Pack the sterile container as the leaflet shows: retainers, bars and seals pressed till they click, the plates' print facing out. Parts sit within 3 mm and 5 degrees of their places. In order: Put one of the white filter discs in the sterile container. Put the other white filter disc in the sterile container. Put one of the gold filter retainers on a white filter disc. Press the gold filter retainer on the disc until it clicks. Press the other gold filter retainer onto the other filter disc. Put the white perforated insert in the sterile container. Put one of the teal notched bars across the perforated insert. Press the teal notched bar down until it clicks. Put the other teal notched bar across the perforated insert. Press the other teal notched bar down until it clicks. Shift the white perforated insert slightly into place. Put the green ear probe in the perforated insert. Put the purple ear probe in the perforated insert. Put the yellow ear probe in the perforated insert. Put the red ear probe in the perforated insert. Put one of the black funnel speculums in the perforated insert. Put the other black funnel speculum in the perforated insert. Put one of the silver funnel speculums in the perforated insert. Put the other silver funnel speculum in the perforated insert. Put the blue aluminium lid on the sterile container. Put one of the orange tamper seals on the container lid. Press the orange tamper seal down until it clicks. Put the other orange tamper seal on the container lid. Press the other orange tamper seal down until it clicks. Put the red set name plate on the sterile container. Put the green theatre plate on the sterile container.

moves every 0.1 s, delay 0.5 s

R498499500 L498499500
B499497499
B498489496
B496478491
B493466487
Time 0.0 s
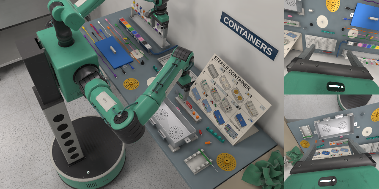C551 R538745450499600499449500586110e485703376 L523747563500600500449500586110e449705620

B491457484
B489449481
L499499499 B488443478
B487439476
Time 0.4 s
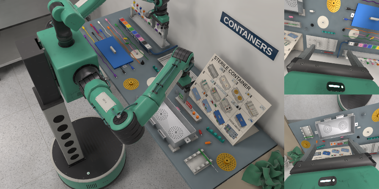C551 R539744447499600499449501586110e485704373 L524747560500600500450500586110e451705617

B487437476
B486437476
B487439477
B488444478
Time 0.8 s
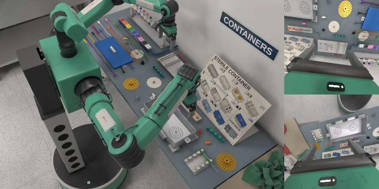C551 R542745424499600499453500588110e485704352 L532747538500600500453500589110e462705598

B490450480
B491458483
B493467487
B496478491
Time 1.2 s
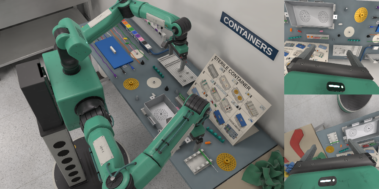C551 R545745383499600500460500592110e483704320 L544747497500600501461499592110e477705567

B498489496
hold
hold
hold
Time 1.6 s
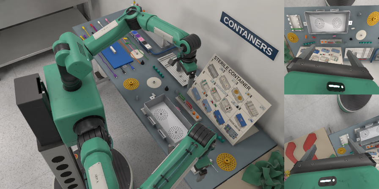C551 R545745355499600500466500594110e479703294 L551747469500600501466499594110e488705541

hold
hold
hold
hold
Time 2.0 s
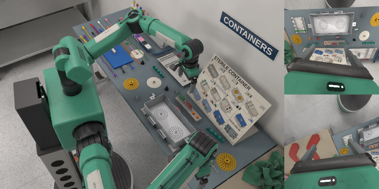C551 R545745350499600500467500594110e478703287 L552747464500600500467500594110e491706534

hold
hold
hold
hold
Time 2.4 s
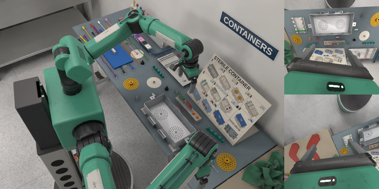C551 R545745349499600500467500594110e478704287 L552747463500600501467499594110e491705533

R499500498501501500500
R500502497501502500500
R501504494502503500500
R503506492503503500500e499511495
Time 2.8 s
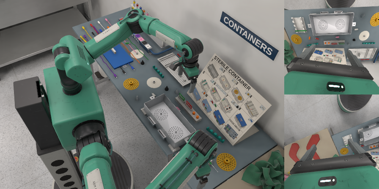C551 R545745350499600500467500594110e478703287 L552747464500600500467500594110e491705533

R504509490504504500500e498513494
R505512489504505500500
R506515489504505500500
R507517489505506501500
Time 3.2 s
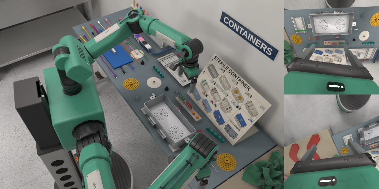C551 R545745349499600501468499595110e478705286 L552747464500600500467500594110e491705533

R508520490506506501500e504528494
R509523493506505502500e507533494
R510525497506504502500e510534496
R512527500505504502500e514533499
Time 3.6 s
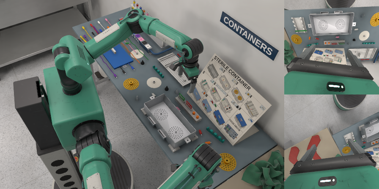C551 R547750345499600506474494596110e477711283 L552747464500600500467500594110e491705533

R513528505505503502500e517534501
R514529510504502502500e521534503
R515529515504501502500e525532507
R517528520503500502500e527531510
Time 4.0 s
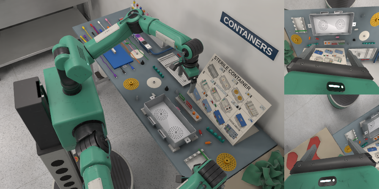C551 R552760340497599516483483597110e477722281 L552747463500600500467500594110e491706533

R517526524502499502500e529527513 Le502500497
R517523527501498502500e532521515
R518520531499497501500e534516518
R518518532498497500500e534512520
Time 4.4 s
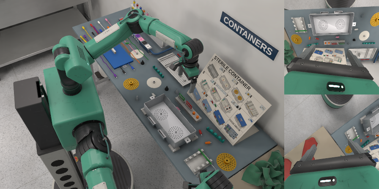C551 R558771342495597523487476596110e483736281 L552747464500600500467500594110e491706533

R517514531497497499500e531507520
R516510531496496499500e532502522
R515507529495496498500e531498523
R515504527494496497500e528495522
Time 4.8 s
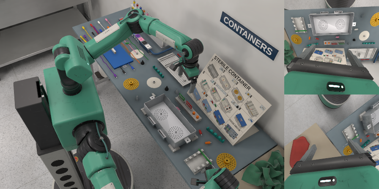C551 R567784353491596527486472595110e494746285 L552747463500600501467500594110e491705533

R514502524494496497500e526492522
R513499522493497497500e523488520
R512498519493497496500e521488520
R511496515494497496500e518488517
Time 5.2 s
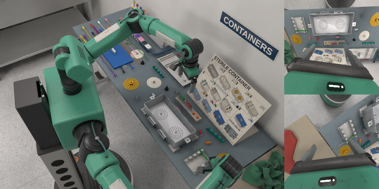C551 R574790366490597521481477596110e508749294 L552747464500600501467500594110e491705533

R509496512495498497500e514487516 Le502502498
R508495510495499497500e512488514
R506495508495499497500e510492512
R504495506496499497500e508493510
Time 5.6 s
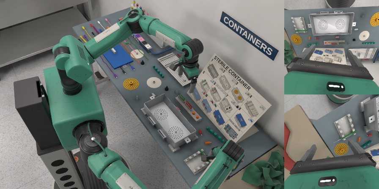C551 R581791375493599511476488596110e519746303 L552747464500600500467500594110e491705533

R503496504498499498500e505493507
hold
hold
hold
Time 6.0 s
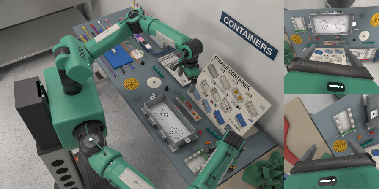C551 R586790380497600503472496596110e525740309 L552747464500600500467500594110e491705533

hold
R499499501
hold
R498498501
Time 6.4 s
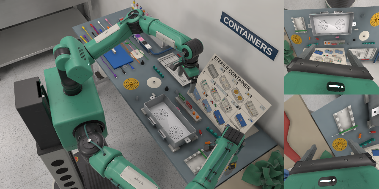C551 R587789381499600500471500596110e527738311 L552747464500600500467500594110e491706533

hold
R498498501
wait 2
R501501503499500500460 L498500503500500500460
R512513512499500500460 L493505513500499500460
R524527521499501499460 L487510526500497500460
R531535527500501499468 L483515538500496500460
R531536527 L480518544500496500470e479509539
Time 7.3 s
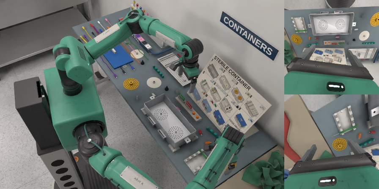C551 R587789382499600500471499596110e527738311 L552747464500600500467500594110e491706533

R525532521 L478519545500496500500e476510540
R518526515500501499500 L477519544500496500500e474513539
R509515507 L478519544500495500500e473515536
R502504503 L479519545500495500500e471515534
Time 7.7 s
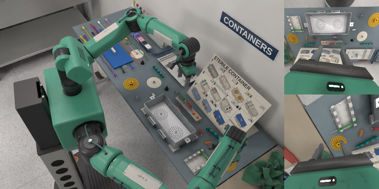C551 R594797387500600499472501596048e531739317 L548750471500600501464499593050e488707539

L478519545500496500500e469516533
L478519545500496500500e468514530
L479519545500495500500
L479519545500495500500
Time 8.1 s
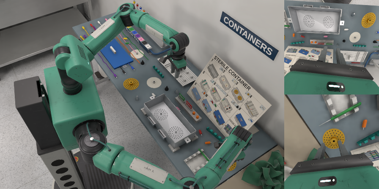C551 R605810395499600500473500596044e539744329 L540759490500600500459500591030e478712556

L478520545500496501500
R499499500 L479520545500496501500
L479519545500495500500e465513518
L479519545500495500500e464511516
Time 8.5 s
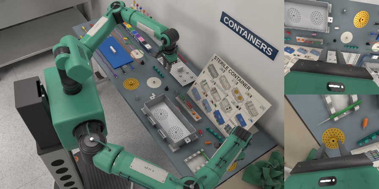C551 R605810396500600500473500596044e539745330 L532767509501600500453500588030e464717571

L479519545500496500500
L479519545501496500500
L479519544501495500500
L479519544500495500500
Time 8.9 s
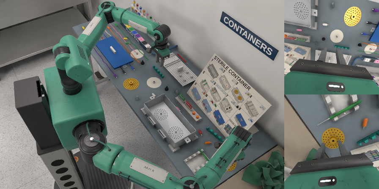C551 R605810396500600500473500596044e539745330 L523776529500600500447500585030e448725582

L479520544500496500500
L479519545500496500500
L479519544500495500500e471506503
L479519544500495500500
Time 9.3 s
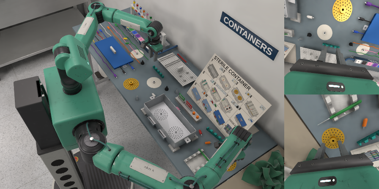C551 R605810396500600500473500596044e539745330 L515784549500600500441500581030e432730589

L479519544501495500500
L479520544501496500500
L480521543500496500500
L480521541500495500500
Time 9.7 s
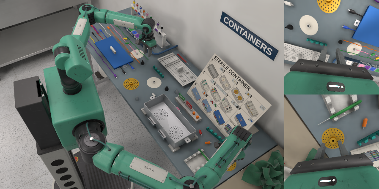C551 R605810396500600500473500596044e539745330 L507792565500600500437500577030e417736592

L483519535
L488516526501498500500
L494509513
L498502503
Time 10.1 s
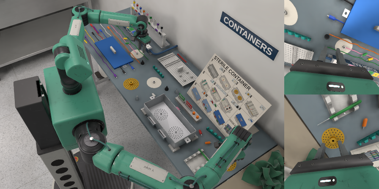C551 R605810396500600500473500596044e539745330 L497802587500600500431500572030e405739592

hold
hold
hold
hold
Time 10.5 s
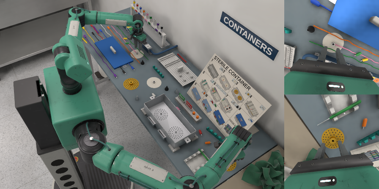C551 R605810396500600500473500596044e539745330 L491810601500600500428500569030e399742592

R499499498 L499498498
hold
R500499498 L499498498
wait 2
L498505499
L496512499
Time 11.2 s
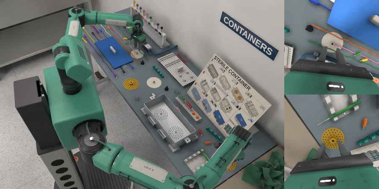C551 R605810396500600500473500596044e539745330 L491811601500600500428500569030e399742592

L496517499
L497517499
L498516499
L499513500
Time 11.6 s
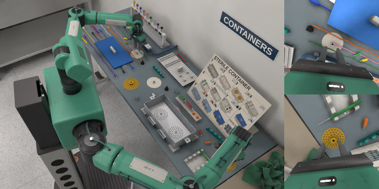C551 R605810395500600500473500596044e539745330 L491810601500600500428500569030e399742592

L499509500
L499505499
hold
hold
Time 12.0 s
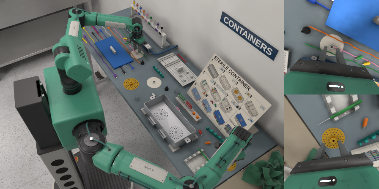C551 R605810395500600500473500596044e539745330 L490817601500600500428500569030e399743592

L500499499500500500470
hold
hold
hold
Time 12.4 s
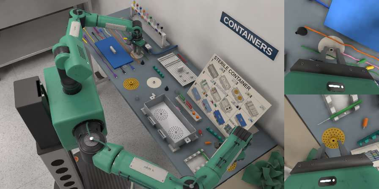C551 R605810395500600500473500596044e539745330 L490822601500600500428500569030e399744592

L499498500
L499494499
L499488498
Re502501503 L500475495e499493500
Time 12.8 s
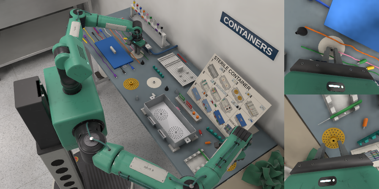C551 R605810395500600500473500596044e539745330 L490822601500600500428500569015e399744592

L502464489e500491499
L506461476e503491500
L509465463
L512474454
R499500499 L513484450
